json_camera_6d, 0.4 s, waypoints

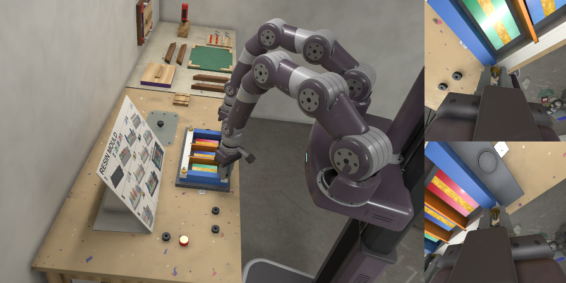R 60 -43 1432, -11 77 62, 54 -48 69, 19. L 48 122 1223, -11 78 62, 74 -35 57, 20. Base. Camera 922, 11 -78 -62
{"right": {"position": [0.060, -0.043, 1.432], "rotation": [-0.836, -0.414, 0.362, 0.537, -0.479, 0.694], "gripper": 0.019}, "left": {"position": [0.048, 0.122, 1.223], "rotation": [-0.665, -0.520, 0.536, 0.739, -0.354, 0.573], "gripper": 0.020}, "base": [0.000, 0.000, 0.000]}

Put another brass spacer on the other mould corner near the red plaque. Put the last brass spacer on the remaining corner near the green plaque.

{"right": {"position": [0.060, -0.042, 1.433], "rotation": [-0.836, -0.413, 0.362, 0.538, -0.479, 0.694], "gripper": 0.034}, "left": {"position": [0.048, 0.123, 1.224], "rotation": [-0.665, -0.520, 0.536, 0.739, -0.354, 0.573], "gripper": 0.036}, "base": [0.000, 0.000, 0.000]}
